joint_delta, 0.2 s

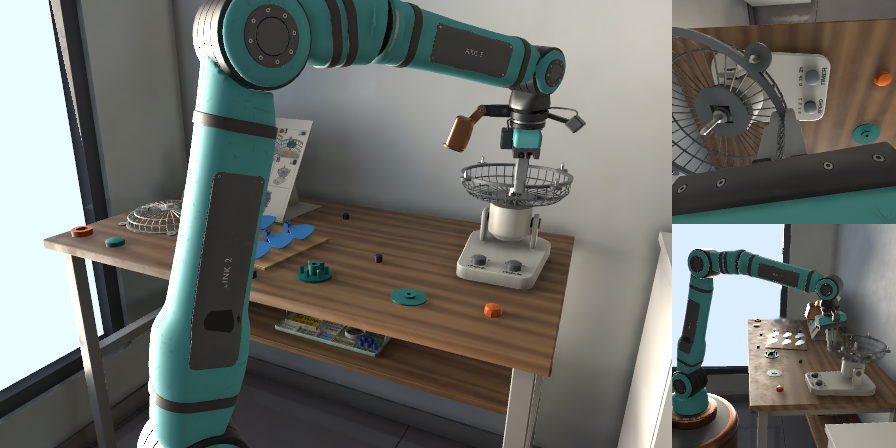R joints 49 7 92 5 75 -133, 528 -514 195, 13 -2 -99, -98 12 -13, 5. Base. Camera -497 -293 441, 94 14 -32, 14 -99 0

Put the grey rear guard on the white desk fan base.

R501500517503482497495 B500500500
